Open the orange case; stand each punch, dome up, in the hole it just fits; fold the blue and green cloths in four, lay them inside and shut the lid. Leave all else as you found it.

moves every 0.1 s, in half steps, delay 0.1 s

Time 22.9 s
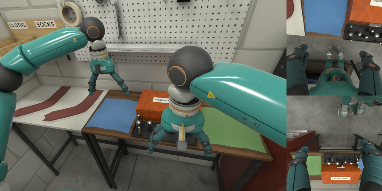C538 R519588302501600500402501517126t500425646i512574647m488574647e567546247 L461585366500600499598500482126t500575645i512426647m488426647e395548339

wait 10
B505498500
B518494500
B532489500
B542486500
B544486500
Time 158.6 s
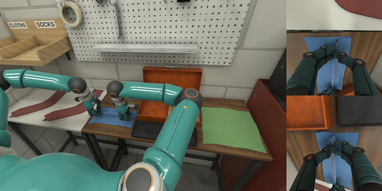C538 R471642388506597522476522405000t500494643i512507646m488507645e537590350 L427642398506597522524477594000t500505642i512493644m488494645e354567370

R500500506466500508500 L500500506468500510500
R502502504468500508500 L500502506468500508500
R502500504470500509500 L500502504470500507500t500492497
R502500504482500505500t500503497i500497497m500497498 L500500502480500505500t500499499i500501499m500501499
Rt500489501i500509500m500510500 Lt500512502i500490501m500489501
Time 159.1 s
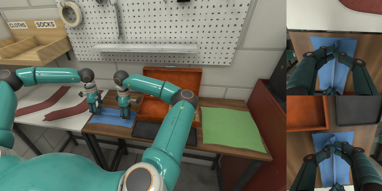C538 R471642389497600492476492403000t500494643i512507646m488506645e534593353 L428642399498600493524508597000t500505642i512493644m488494645e361571374

R500500498500500500500t500480502i500518501m500518501 Lt500521503i500482502m500481502
Rt500479503i500520502m500520502 L500500500t500521503i500482502m500481502
Rt500487501i500513501m500513501 Lt500513502m500488501
hold
hold
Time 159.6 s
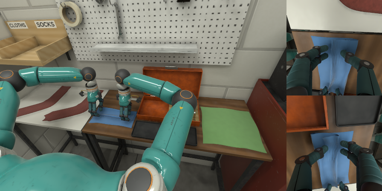C538 R471642389497600492476491403033t500474645i512524647m488524647e534593353 L427642399498600491524509597033t500526645i512476646m488476647e361571374

hold
hold
R498504498498500500500 L500504496498500500500e502494498
R496506494496500500500t500498500i500502500m500502500 L498506492496500502500t500502500i500498500m500498500
R496506490494500500500 L497506488496500502500
R495502486t500496500i500504500m500504500 L497504486496500500500t500504500i500496500m500496500
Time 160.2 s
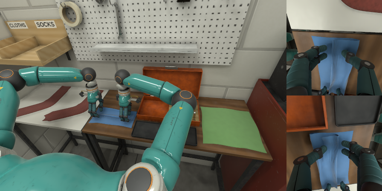C538 R471643388497599490476490403037t500473645i512526647m488527646e534593353 L427643398497599490524510596037t500528646i512474646m488474647e362570374

R495500480496500500500 L495502482496500500500
R495498476496500502500t500496500i500504500m500504500 L493498476496500500500t500503500i500497500m500496500
R493500472t500496500i500504500m500504500 L493498470t500504500i500496500m500496500
R492500468t500496500i500504500m500504500 L492500468m500496500
R492498466t500496500i500504500m500504500 L492500468t500504500i500495500m500496500
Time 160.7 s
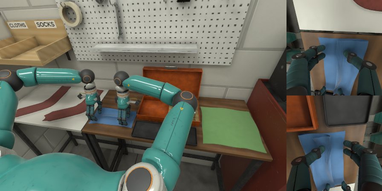C538 R469643382496599487476486404047t500468645i512531647m488531646e535594352 L426643392497599487524513596046t500532646i512469646m488469647e359570373

R490498468t500496500i500504500m500504500 L492498468t500503500
R490500468t500496500i500505500m500504500 L492498468t500505500i500495500m500495500
R492500468 L493498470
R495498470498500500500i500502500m500502500 L493498472
R495496472 L493498472
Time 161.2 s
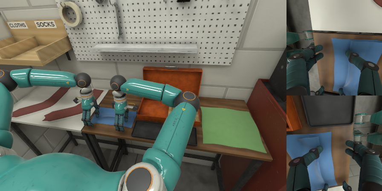C538 R467643373497599487476487404058t500462645i512538647m488537646e537594351 L423643383497599487524513596059t500538646i512463646m488463647e354569370

R493496474 L493496472
R493492474 L495494474
R493486474504500498500 L495486476502500500500
R495478476508500498500 L495476476506500498500
R495464482510500498500 L495464480510500498500e485474481
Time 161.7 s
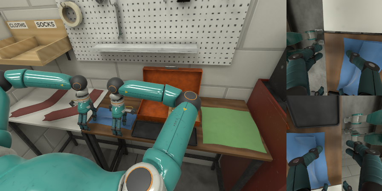C538 R465641366497599488476487404059t500461645i512538647m488537646e537592351 L422641376497599488524512596060t500539646i512462646m488462647e352567369

R497458488510500498500 L497460486512500497500e487470479
R500472494508500498500 L498472494
R500492498
hold
hold
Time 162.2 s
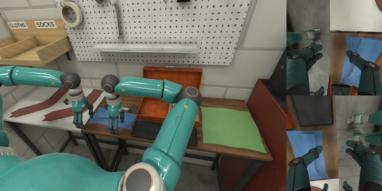C538 R464634363499600495476495403059t500461645i512538647m488537646e537587350 L421634373499600495524505597060t500539646i512462646m488462647e349562365

R504508508500502500500t500504500i500496500m500496500 L504508508502498500500t500496500i500504500m500504500
R509516516502504500500t500505500i500495500m500495500 L507516516t500495500i500505500m500505500
R509520520502504500500i500495500 L507520518502498500500t500495500m500505500
R509518518502504500500t500505500i500495500m500495500 L507518516502498500500t500495500i500505500m500505500
R507516516502504500500t500504500i500495500m500495500 L507516516502498500500t500494500i500505500m500505500
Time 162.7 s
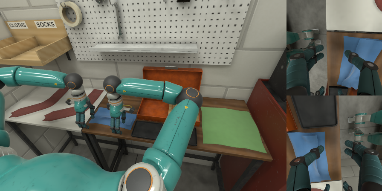C538 R466637367499600496473496404050t500466645i512533647m488533646e538589350 L422637377499600496523504597051t500534646i512466646m488467647e351564367

R507514516504504500500t500504500i500495500m500495500 L507514514504498498500t500494500i500505500m500505500
R505514514t500504500i500495500m500495500 L505514514504498498500t500494500i500505500m500505500
R505512512502504498500t500504500i500495500m500495500 L503514512502496500500t500494500i500505500m500505500
R503512512502504498500t500504500i500495500m500495500e500498500 L503512512502496500500t500494500i500505500m500505500
R502510510504504500500t500504500i500495500m500495500 L504510510t500494500i500505500m500505500
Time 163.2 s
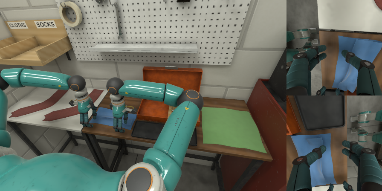C538 R468640370500600498470498405038t500471645i512527647m488527646e538591350 L424641380500600498521502598037t500527646i512473647m488473647e352565368

R502508510t500504500i500495500m500495500 L504508508502498500500t500494500i500505500m500505500
R502510508t500504500i500495500m500495500 L502510508t500494500i500505500m500505500
R502508508500502500500t500504500i500495500m500495500 L500508508502500500500t500494500i500505500m500505500
R502508506t500504500i500495500m500495500 L500506508t500494500i500505500m500505500
R502506506t500504500i500495500m500495500 L500506506t500494500i500505500m500505500
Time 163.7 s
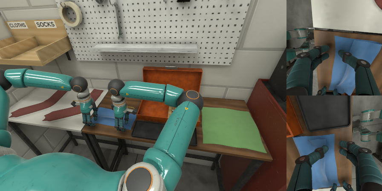C538 R468643373500600500468500405024t500478645i512519647m488519646e539591350 L424644383500600500519500598019t500517646i512481647m488481647e353566369

R500504504t500504500i500495500m500495500 L502506504t500494500i500505500m500505500
R500504504t500504500i500495500m500495500 L502504504t500494500i500505500m500505500
Rt500504500i500495500m500495500 Lt500494500i500505500m500506500
Rt500504500i500495500m500495500 Lt500495500i500505500m500506500
R500500502t500504500i500495500m500495500 L500500502i500505500m500506500
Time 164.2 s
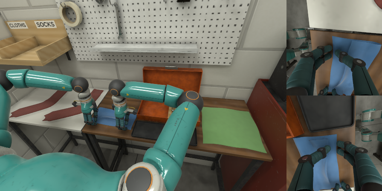C538 R469644374500600500468500405011t500484645i512512647m488512647e539592350 L425645384500600500519500598003t500508646i512488647m488488647e354567370

R500502506t500504500i500495500m500495500 L500502506i500505500m500506500
R502504510t500504500i500494500m500495500 L500504510i500505500m500505500
R502506510t500504500i500494500m500495500 L502506510t500499499i500501499m500501499
R500506506t500504501i500494500m500495500 L502506506t500494497i500503498m500504498
Rt500504501i500495500m500495500 Lt500488494i500507497m500508496
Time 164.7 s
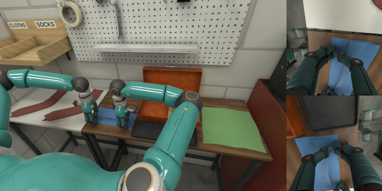C538 R469645376500600500468500405000t500490645i512504647m488505647e538593350 L425645385500600500519500598000t500505645i512493646m488494647e354568370

Rt500505500m500495500 Lt500483492i500511496m500512495
Rt500506500 Li500510496m500511495
Rt500507499
Rt500502499m500498499
Rt500507496i500493497m500494497
R502508500t500505497i500496498m500496498 L500502504t500492495i500508497m500507497
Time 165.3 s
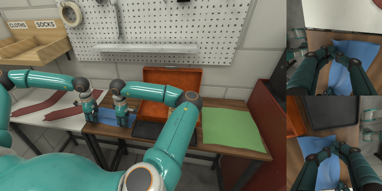C538 R469645376500600500468500405000t500493646i512502648m488502647e538592350 L425646386500600500519500598000t500500644i512495645m488497646e354568370

R502506504t500504498i500498498m500499498 L500502506t500499499i500504499m500503499
R502506508t500493500i500510500m500509500 L500502506t500513502i500493501m500491501
R502504508t500494500i500508500m500507500 L500502506t500510502i500497501m500495501
R502504506t500490501i500512500m500511500 L500502506t500516502i500490501m500489501
R502504504 L500502506t500511502i500493502m500497501
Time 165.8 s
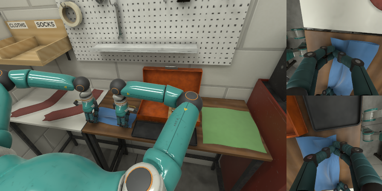C538 R469645377500600500468500405000t500492644i512505646m488505646e538593350 L425646387500600500519500598000t500506644i512493645m488492646e355568370

R502504506t500486501i500515500m500516500 L502504506t500517501i500488501m500491500
R504504508t500490502i500510501m500510501 L502504508t500510501i500498500m500498500
R504504506t500484501i500515500m500516500 L500504508t500516500i500491500m500490500
R504504506t500487501i500506501m500507501 L500504506t500510500i500495500m500495500
R502504506t500485500m500503500 L500504504t500512500i500491500m500493500
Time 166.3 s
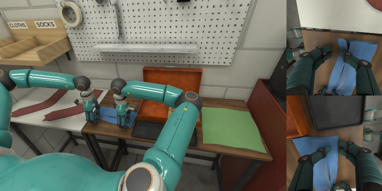C538 R470645378500600500468500405027t500479645i512523646m488523646e538593350 L426645388500600500519500598025t500524645i512482647m488483647e355568371

R502504504t500489500i500498500m500498500 L500504504i500492500m500494500
Ri500498500 Lt500505500i500492500m500494500
Rt500497501i500497500 Lt500501500m500495500
Rt500501501 Lt500498501m500496501
Rt500503501 Lt500496501i500498501
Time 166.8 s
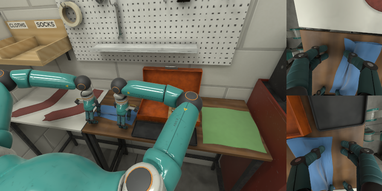C538 R470645379500600500468500405039t500468645i512524647m488523646e538593350 L426646389500600500520500598039t500532645i512475646m488477646e355569371

R502504502t500504501i500498500 Lt500495501i500499501
Rt500505501i500499500 Lt500494501i500503501
Rt500506501i500501500 Lt500494500i500504500
Rt500506500i500501500 Lt500495500i500505500m500500501
Rt500506500 Lt500495500m500502500
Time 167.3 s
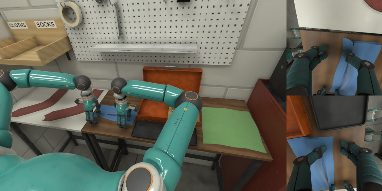C538 R470645379500600501468501405033t500473646i512522647m488523646e538593350 L426645389500600501519499598034t500526646i512475647m488475647e355568371

hold
Rt500504499 Lt500497500m500502500
Lm500503500
hold
Li500499500
R500502500t500497500i500504500m500503500 L498502500t500503500i500497500m500499500
R500492500t500494500i500506500m500505500 L498490500t500507499i500494500m500494499
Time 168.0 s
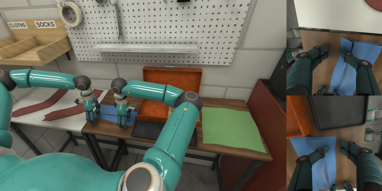C538 R470645379500600501468500405028t500478645i512522647m488523646e538593350 L426645389500600501519499598027t500522646i512478647m488478647e355568371

R500482498t500492500i500505500 L502478498498500498500t500508500
R500484492496500506500 L516480495496500492500m500495500
R497492488493500512500t500498500 L530490495491500488500t500502500
R497498486493498516500 L538496492489502484500
R499498488493498516500 L538498492489502484500
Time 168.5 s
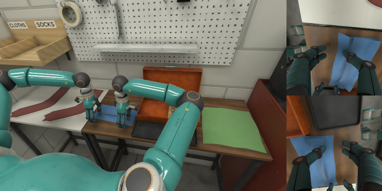C538 R469642377494600497468495405040t500470645i512528647m488528646e541593348 L430642388506600496520503598041t500530646i512472647m488472647e356569371

R500498492494500510500 L536498492489500484500e506510506
L536498490489502482500e504508504
L536496492489502482500
R500500500 L536496492489500482500
L536498492489500484500
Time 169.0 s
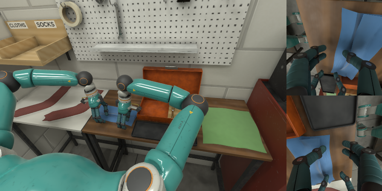C538 R469642376488599494469490405040t500471645i512528647m488528646e543594347 L441641385522597486522510597041t500529645i512472647m488472647e357572373

L534498492491502484500
L522498495494502490500
L506500498498500496500
L500500500
hold
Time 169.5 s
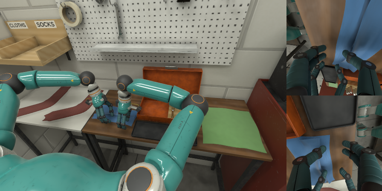C538 R469642376488599494469490405040t500471645i512528647m488528646e543594347 L447640384530593480524513596041t500529645i512472647m488472647e358575374

R500502498 L500502498
R498504490 L503510488
R497508482 L505518480
R497508484 L503518484
R500508492 L502514496
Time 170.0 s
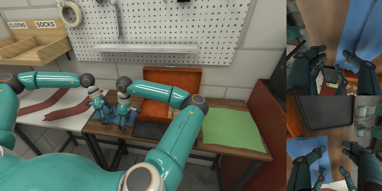C538 R469643374488599494469490405040t500471645i512528647m488528646e543595347 L447642382530593480524513596041t500529645i512472647m488472647e358575374

R500506500 L500512500
R500504504 L500510500
R502500510
R505500518
R505500522
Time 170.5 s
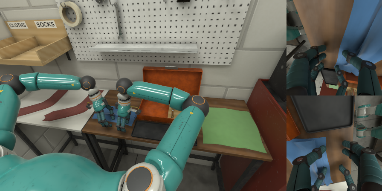C538 R469644374488599494469490405040t500471645i512528647m488528646e543595347 L447644381530593481523512596040t500529645i512472647m488472647e358576374

R507500524
R507500526 Lt500500501
R505500526
R505500524
R505500522
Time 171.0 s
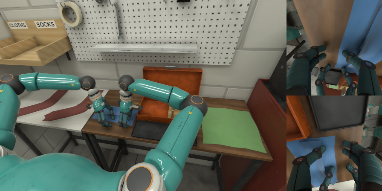C538 R471644381488599494469490405040t500471645i512528647m488528646e542596348 L447644381530593481523512596040t500529645i512472647m488472647e358576374

R505500518
R503500512
R502500506
hold
hold
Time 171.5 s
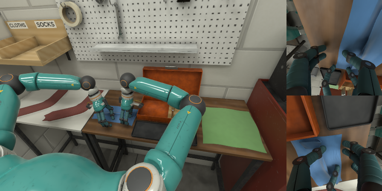C538 R472644384488599494469490405040t500471645i512528647m488528646e541596349 L447644381530593481523512596040t500529646i512472647m488472647e358576374

Lt500501500
Rt500504500i500496500m500496500
R500502504500500494500t500502500i500498500m500498500 L500492498
R500502508497500488500t500507499i500494499m500495499 L496480500498500502500t500496500i500504500m500504500
R498500510497500486500t500504500i500495500m500495500e473482515 L482478511502500508500t500495500i500505500m500505500
R498500508497500488500t500504500 L469486517507502514500t500495500i500505500m500505500
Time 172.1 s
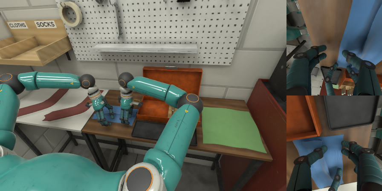C538 R472644386495600492468491406030t500476645i512523646m488524646e538594351 L446641382528594481523513596035t500526645i512475647m488474647e358574374

R500500504498500492500t500500501i500499500m500500501 L461492522509502516500t500495500i500505500m500505500
Rt500506499i500495499m500496499 L459494524509502516500t500496499i500503499m500503499
R500502500504500498500t500501500i500499500m500499500 L461494524509502518500t500498500i500502500m500503500
R500506498508500500500t500504499i500496499m500496499 L461494522509500518500t500496499i500504499m500504499
R500508498508500500500t500498501i500501501m500500501 L461496522511500518500t500501500i500499500m500499500e498482492
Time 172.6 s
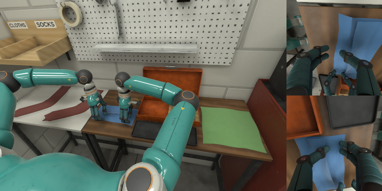C538 R472645386498600494468494405023t500480645i512519646m488520646e536593351 L434640388513599489523508597025t500521645i512480646m488480646e356571372

R500506498 L461494522511502516500t500500501i500500501m500500501e498478490
R500506500502500498500 L461494522509502516500t500501501i500499501m500499501e498484492
Ri500501500 L463496520509502516500
Rt500497501 L479498513
L494498504502500504500
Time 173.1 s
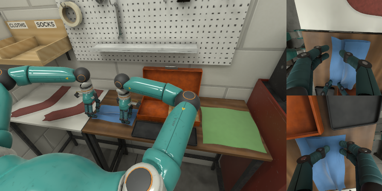C538 R472645386500600497468497405023t500480645i512520647m488520647e537593351 L425638393500600497524503597025t500521646i512479647m488479647e356567370

Rt500496502
L500502500
Rt500495501m500500499
R500506500t500495501
hold
Rt500495502
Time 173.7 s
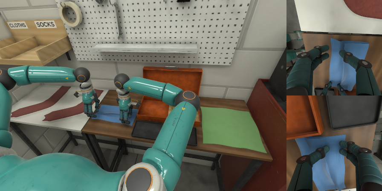C538 R472645386500600497468497405024t500479645i512520647m488520646e537593351 L425638394499600497524503597025t500521646i512479647m488479647e356567370

Rm500500501 L500502502
Rt500495502
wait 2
Rt500502500i500498500m500497499
Rt500508498i500494499m500493498
Rt500513496i500490497m500490497
Ri500491497m500491497
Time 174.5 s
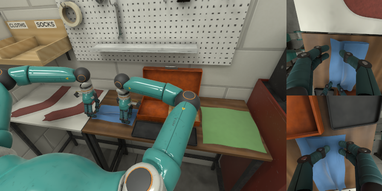C538 R472645386500600497468497405017t500483644i512517646m488516646e537593351 L425639394499600497524503597025t500521646i512479647m488479647e356567370

Rt500510496i500491497m500492497
Rt500505498i500495499m500495499
Rt500505498i500496499m500496499
Rt500503500m500497500
Rt500505499i500495499m500495499
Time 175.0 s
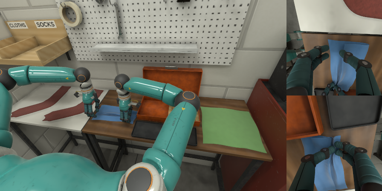C538 R472646386499600497468497405000t500494641i512508643m488508644e536593351 L425639394499600497524503597025t500521646i512479647m488479647e356567370

Rt500506498m500494499
Ri500494498
Rt500507497i500493498m500493498
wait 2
Rt500508497
Ri500493497m500493497
hold
Rt500508496i500492497m500492497 L504506498500496500500t500497499i500503499m500503499
L512518495500488500500t500494498i500505498m500505498
L512526495500488502500t500497499i500502499m500502499
Rt500509496 L506526496t500495499i500504499m500504499
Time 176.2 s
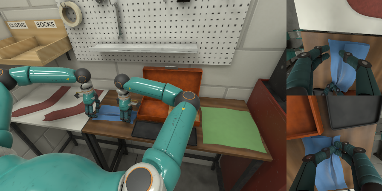C538 R472646386499600497468497405000t500495642i512507645m488506645e536593351 L426641393499600497518503598019t500518645i512482646m488482646e358568371

L502520498500498500500t500494498i500505499m500505499
L500512500t500502501i500498501m500498501
L500506506i500498501m500498501
L501504512
L503504512
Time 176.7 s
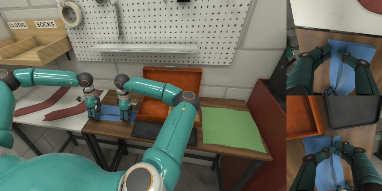C538 R472646386499600497468497405000t500495642i512507645m488507645e536593351 L427645394499600497517503599018t500518645i512483646m488483646e358570372

L502506506
L500508502
Lt500502501
hold
Lt500497499i500503499m500503499
Lt500492497i500507498m500507498
Lt500488496i500510497m500510497
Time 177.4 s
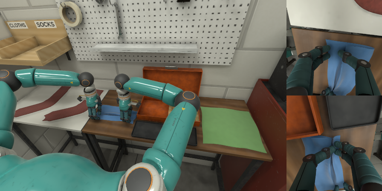C538 R472646386499600497468497405000t500495642i512507645m488506645e536593351 L427645395499600497517503599017t500517645i512483646m488483646e359570372

Lt500489496i500509497m500509497
Lt500491497i500508498m500508498
Lt500492497i500506498
Li500505499m500505499
Lt500494498i500505499m500505499
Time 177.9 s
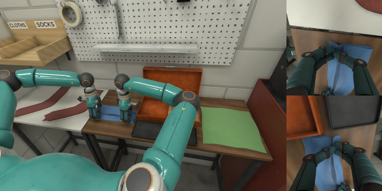C538 R472646386499600497468497405000t500495642i512507645m488507645e536593351 L427646395499600497517503599000t500504641i512494643m488494643e359570373

Lt500495498i500504499
Lt500494498i500505499m500505499
hold
Lm500506499
Lt500493497i500505498m500506498
hold
Lm500506498
Lt500493497i500505498
L500502500508500498500t500499499i500501500m500501499
L502502500514500495500t500509502i500491502m500492501
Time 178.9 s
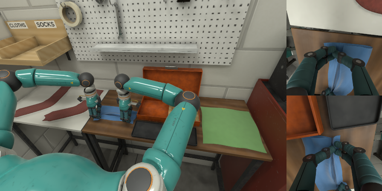C538 R472646386499600497468497405000t500495642i512507645m488507645e536593351 L427646395500600499517501599000t500503642i512496644m488495644e358570372

L502502502512500497500t500517504i500485503m500486503
L500500506t500516503i500483503m500484503
L500502508t500511502i500484503m500485503
L500504506i500487502m500487502
L500504506i500489502m500490502
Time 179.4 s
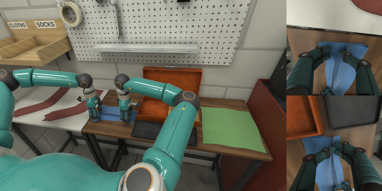C538 R472646386499600497468497405000t500495642i512507645m488507645e536593351 L427645396501600505517495598020t500520645i512483646m488482646e357569372

L500506506i500491502m500492502
L500506506
L500506504t500497499i500499500m500499500
L500508504t500494498i500504499m500505499
L500508506t500490497i500508498m500509498
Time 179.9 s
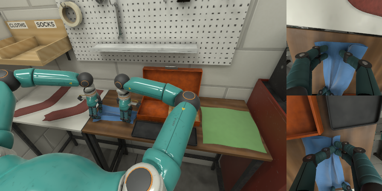C538 R472646386499600497468497405000t500495642i512507645m488507645e536593351 L428645397501600504517496598026t500520645i512477646m488477646e358569372

Lt500490497i500509498m500509498
hold
Lt500509502i500496502m500496502
Lt500511503i500493503m500494503
L500500500t500512503i500490504m500490504
